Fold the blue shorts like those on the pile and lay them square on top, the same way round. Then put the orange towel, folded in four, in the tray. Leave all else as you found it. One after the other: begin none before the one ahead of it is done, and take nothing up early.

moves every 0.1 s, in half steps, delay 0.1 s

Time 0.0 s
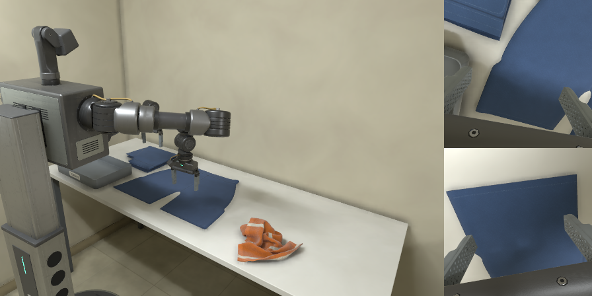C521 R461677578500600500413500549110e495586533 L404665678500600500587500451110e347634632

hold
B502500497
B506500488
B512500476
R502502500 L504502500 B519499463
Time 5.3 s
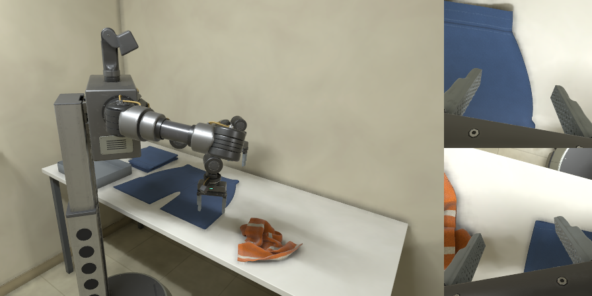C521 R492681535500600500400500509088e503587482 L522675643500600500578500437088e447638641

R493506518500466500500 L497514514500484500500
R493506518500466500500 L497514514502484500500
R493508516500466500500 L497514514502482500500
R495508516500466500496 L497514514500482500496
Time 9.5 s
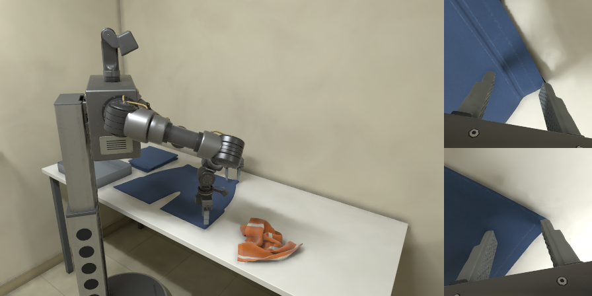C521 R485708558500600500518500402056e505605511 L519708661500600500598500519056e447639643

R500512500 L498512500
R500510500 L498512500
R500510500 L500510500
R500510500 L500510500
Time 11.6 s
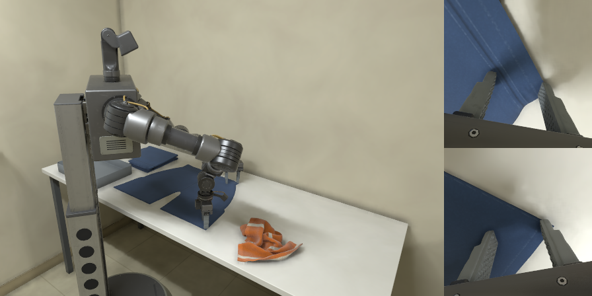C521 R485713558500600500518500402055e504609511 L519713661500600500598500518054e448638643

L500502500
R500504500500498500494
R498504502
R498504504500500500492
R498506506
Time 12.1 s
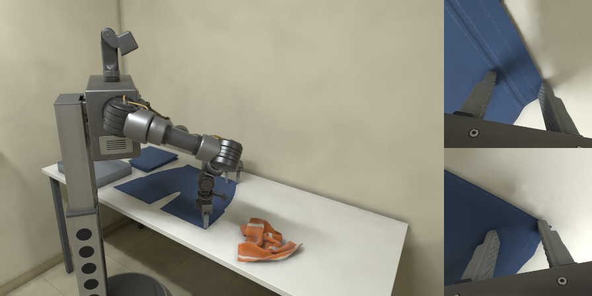C521 R485713559500600500519500402044e504609512 L519713661500600500598500519054e448638643

R500504506500500500496
R500504506
R500504506500500500495
R498504506
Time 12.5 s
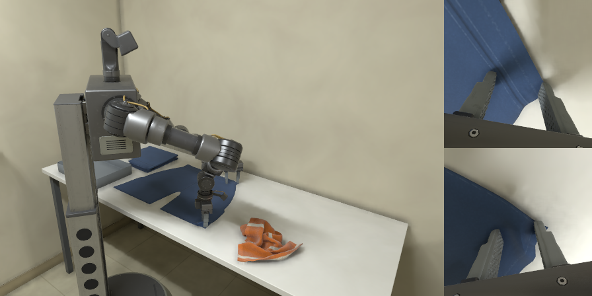C521 R485713560500600500519500402036e504609512 L519713661500600500598500519054e448638643

R498506506500500500495
R498506506
R500504506500500500495
R500504506
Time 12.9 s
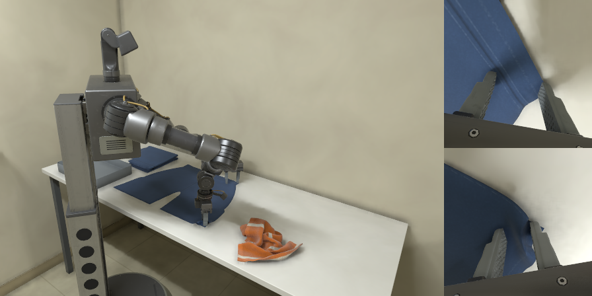C521 R484713561500600500519500402026e504609514 L519713661500600500598500519054e448638643

R500504504500500500495
R498506504
R498506504500500500495
R498504506
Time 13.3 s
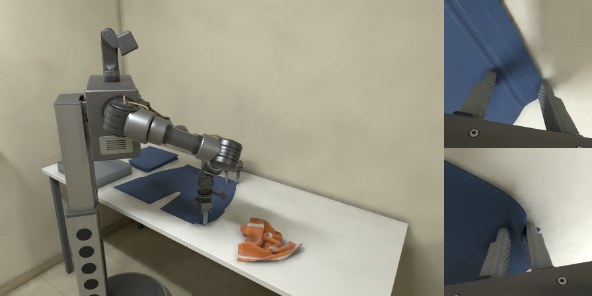C521 R484713562500600500519500402017e504610515 L519713661500600500598500519054e448638643

R500504506500500500495
R500506506
R498504506500500500494
R498504508500500500494
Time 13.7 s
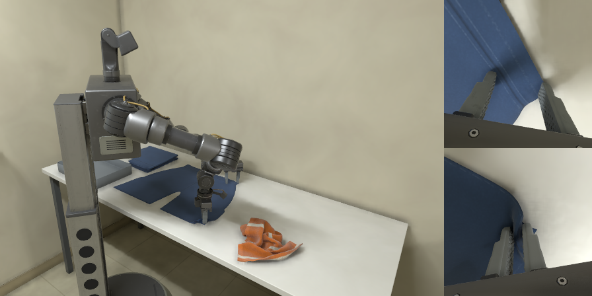C521 R484713563500600500519500402005e504610516 L519713661500600500598500519054e448638643

R498506508
hold
hold
R500504500
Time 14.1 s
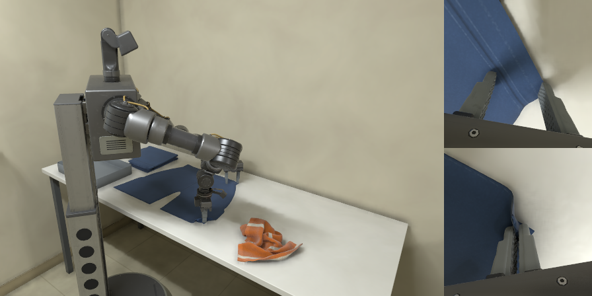C521 R484713564500600500519500402005e504610517 L519713661500600500598500519054e448638643

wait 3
L500504500
hold
L500504500
L500506500
hold
L500506500500500502495
L498506500
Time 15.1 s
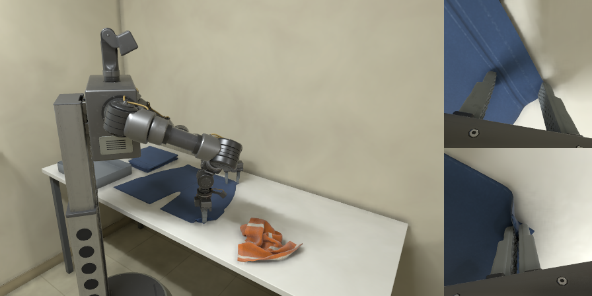C521 R484713564500600500519500402005e504610517 L519713661500600500598500519054e448637643

L496506500498500500493
L492508500
L492508500500500500496
L492506498
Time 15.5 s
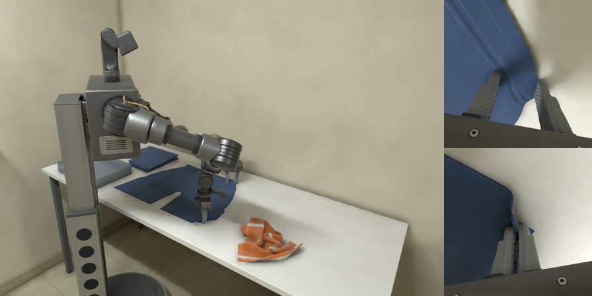C521 R484713564500600500519500402005e504610517 L519713661500600500598500518044e448638643

L492508498500500502495
L492508498
L492508500500500500495
L492508500
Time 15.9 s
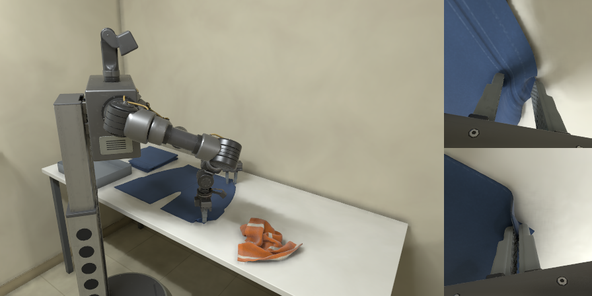C521 R484713564500600500519500402005e504610517 L518713661500600500598500518036e447639643

L492508500500500500495
L492508500
L492508500498500502495
L490508500
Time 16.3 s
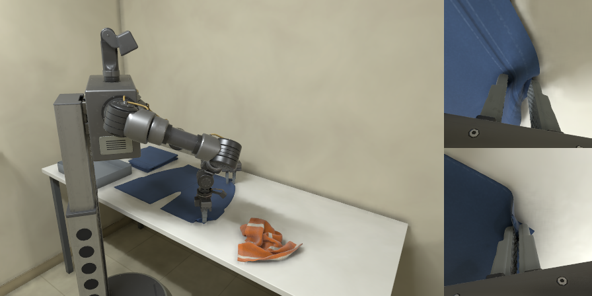C521 R484713564500600500519500402005e504610517 L517713660501600500598499518026e445642642

L492508500500500502495
L492508500
L492508500500500500495
L492506500
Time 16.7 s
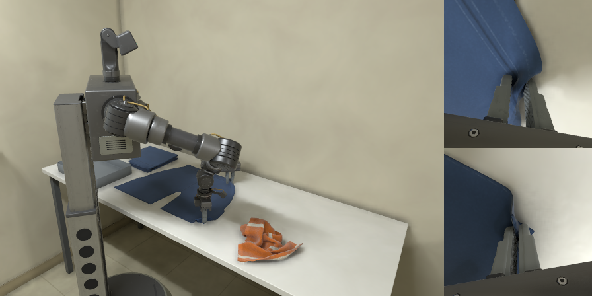C521 R484713564500600500519500402005e504610517 L516713660500600500598500518017e444643642

L490508500500500500493
L490508500500500502494
L490508498
L492508500
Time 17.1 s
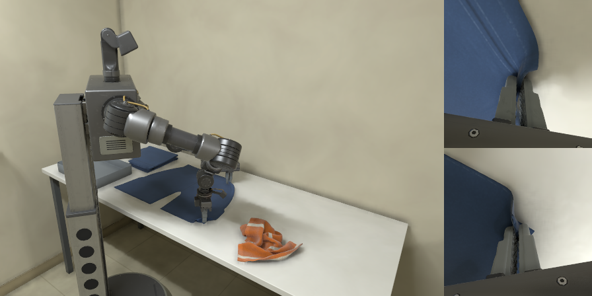C521 R484713564500600500519500402005e504610517 L514713660500600500598500518007e442645642

hold
hold
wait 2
R500498502 L496502500
R498492502 L494498500
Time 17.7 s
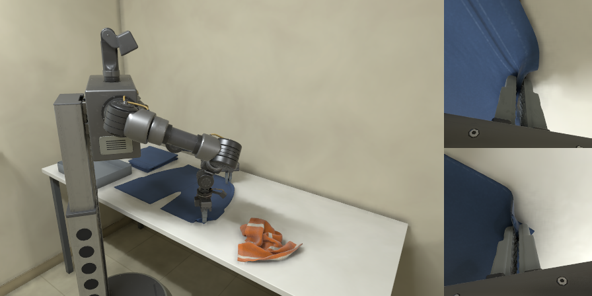C521 R484713564500600500519500402005e504610517 L514713660500600500598500518007e441645642

R498482504500502500500 L494490502
R496474504 L494482502
R494468506500498500500 L494478504500502498500
R490466508498494500500 L494476504504506494500
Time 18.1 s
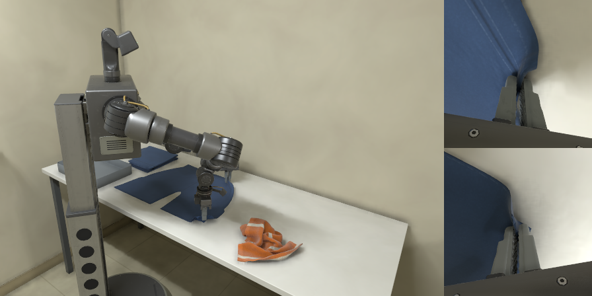C521 R483710565500600500518500402005e504608517 L513711660500600500598500518006e440646642

R490466510498492500500 L494476506506508494500
R488466510500492500500 L492478508506508494500
R486468509500492500500 L494478510506508492500
R484468509500490500500 L492480508506508492500
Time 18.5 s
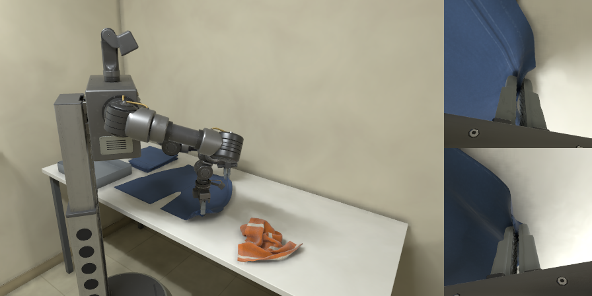C521 R481703567500600500523500403005e505604519 L511706661504600503599496514006e436650644

R482468511500490500500 L490480508506508494500
R482468511500492500500 L490480510506508494500
R482472511500492500500 L490484512506508494500
R482476511498492500500 L492486510506508494500
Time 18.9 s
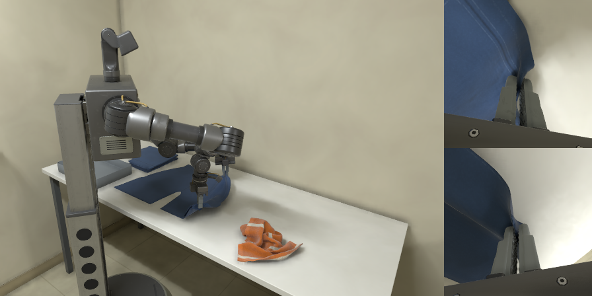C521 R478696569500600500529500404005e506599523 L510702663509599508599491508006e431654648

R486482509 L492490508504506496500
R490486508500496500500 L494492506504504496500
R494494502
R498498500
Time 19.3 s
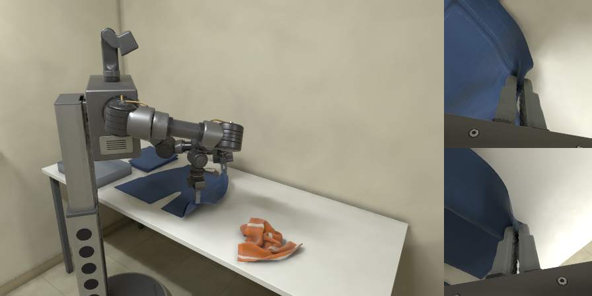C521 R475692571501600500533500406005e506597527 L508700665513599511599487503006e427656650

L500500500
hold
hold
hold
hold
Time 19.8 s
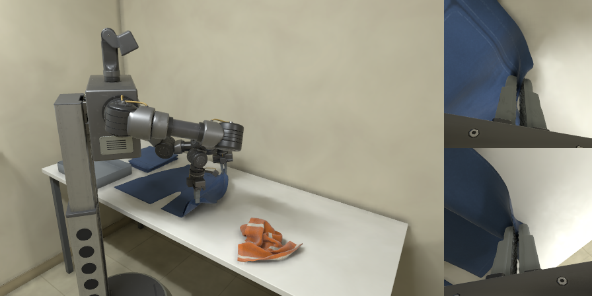C521 R475692571500600500533500406005e506597527 L508700665513599511599487503006e427656650

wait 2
R496496502500498500500 L498496502500504498500
R494490504498496500500 L496492504502506496500
R492484506498492498500 L492488508504510494500
R490480508498490498500e499476526 L492484510506512494500
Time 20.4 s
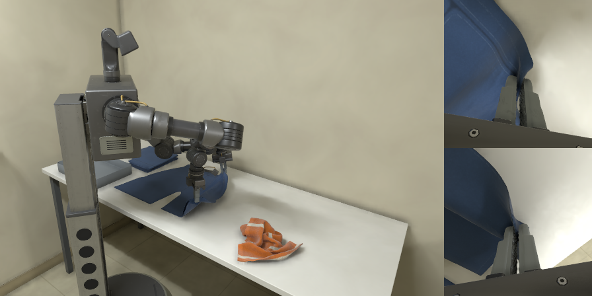C521 R474690571501600499536499407005e506596529 L507698665516598512599484498006e425657651

R488476510498486496500e498460538 L490480512506514492500
R486474509496484496500e496452548 L488480512506516492500
R484474509496486496500e494460544 L486482511506516490500
R484474509496486496500 L488480512506516490500
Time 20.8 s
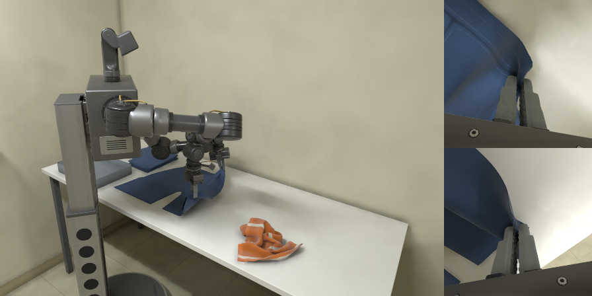C521 R471686573503600498544497410005e506589535 L505695667521597513597480488006e421659654

R482474511496486498500 L485480513506516490500
R482474511498484498500 L485480513506516492500
R482476511498484496500e488462544 L485484513506516492500
R482476511496484496500e482454551 L485484513508518490500
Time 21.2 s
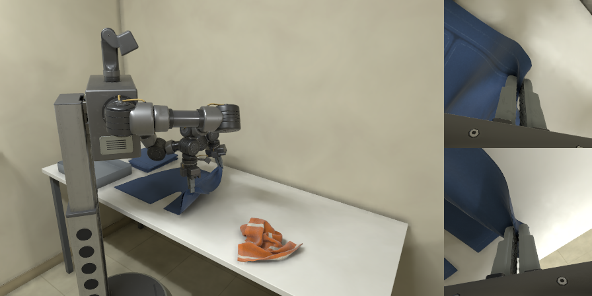C521 R468681576506600497553494416005e504584542 L502691670529594515594475477006e415662656

R479476513494484496500e480458549 L483484513508518490500
R479476513494484496500e478470547 L483484513508516492500
R480478511494482496500 L484486511506516492500
R481478513494482496500 L483484513506516492500
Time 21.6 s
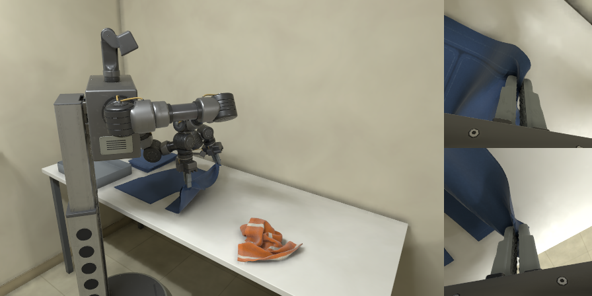C521 R463675579510599494564489424005e499575555 L499687673538591515588470463006e408666656

R479478513494480496500 L481486513508516492500
R477478515494480496500 L481486515508516492500
R475478515494482496500e468464547 L479488515508516492500
R477478515494482496500e460452550 L479488515508514492500
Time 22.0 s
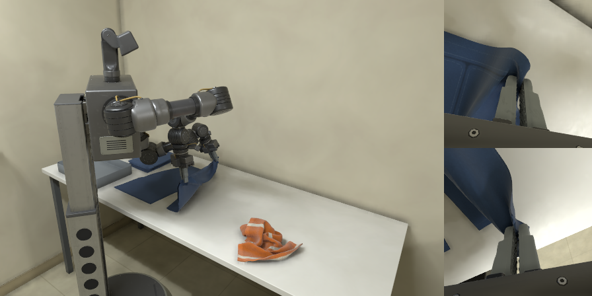C521 R459671582514599492573484434005e493570564 L495685676545588515581467451006e403668652

R479480513494484496500e462460544 L481490513508514494500
R480484511494486498500e469476535 L483492513506512494500
R484488509496488498500e477488525 L488492510506510496500
R490492506498490498500 L490496508504506496500
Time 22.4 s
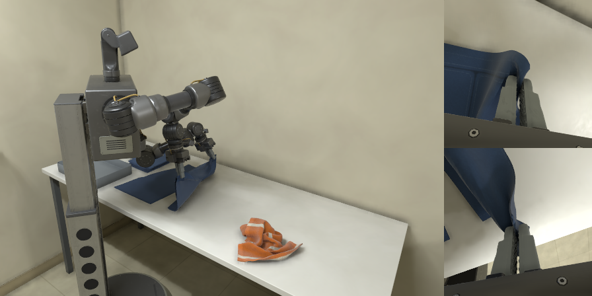C521 R455667585518598490579480442005e487563572 L491683678549586515575467443006e400670647

R494494504
hold
hold
hold
hold
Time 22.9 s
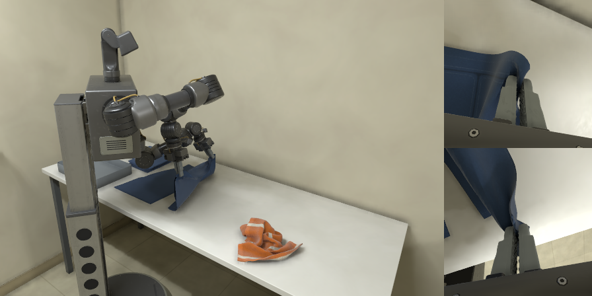C521 R454667585519598490580479444005e486563573 L490683679550585515574466442006e399670646

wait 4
R500500498 L502498500500502500500
R502500496 L506498498 B499500503
L508498496 B499500506
R502500496498502500500 L510500494502502500500 B498500510
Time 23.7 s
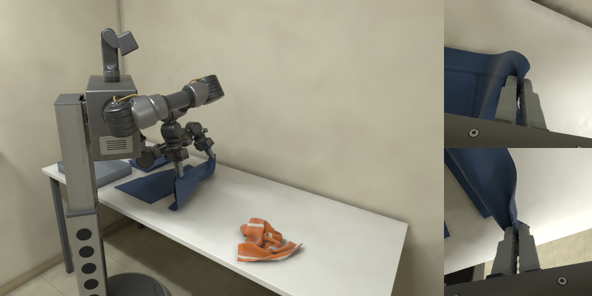C521 R454667585518598490581479444005e486563573 L491682679550585514574466441006e399670646

R504500496 L512500492 B498500513
R506500492500504500500 L516500491500504500500 B497500516
R508498490500504500500 L523500487500504498500 B497500518
R511498486500506500500 L531500481500506498500 B496500520
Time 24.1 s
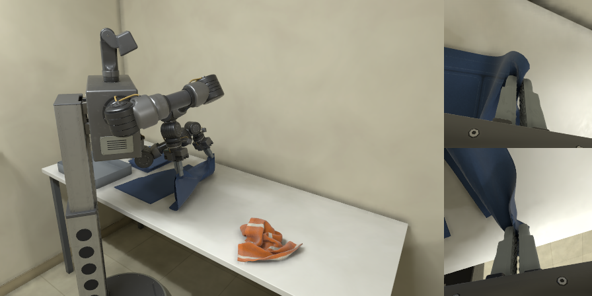C521 R454667587519598490581479446005e486563575 L489682681550585516575467443006e398670647

R513500483500506500500 L535498475500506500500 B496500522
R513500481500508500500 L537498473500508500500 B495500523
R513500481498508500500 L539498474502508500500 B495500523
R513498481498510500500 L541498470502510500500 B495500523
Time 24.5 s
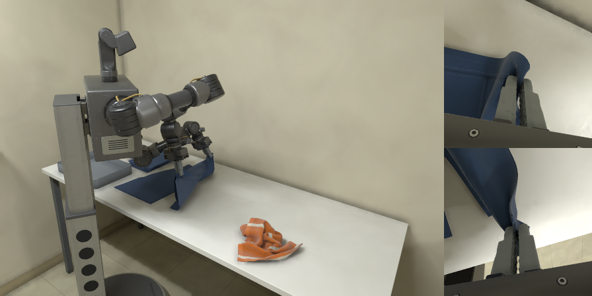C521 R454667588519598491582479447005e486563580 L487683683550585516576466444006e396668645

R513498479500510500500 L541500470500510500500 B496500523
R513500479500508500500 L543500468500510498500 B496500523
R513500479500508500500 L543500470500508498500 B496500522
R511500478500508500500 L541500470500508500500 B496500519
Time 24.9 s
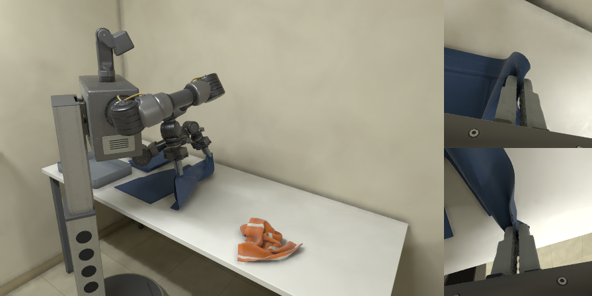C521 R454667588519598491582479447005e487563582 L486682683550585516576467444006e395666644

R511498478500508500500 L537498471500508500500 B497500517
R511500478498508500500 L535498471500508500500 B497500514
R509500482498508500500 L533498475500506500500 B498500512
R507500484500506500500 L527498479502506498500 B498500508
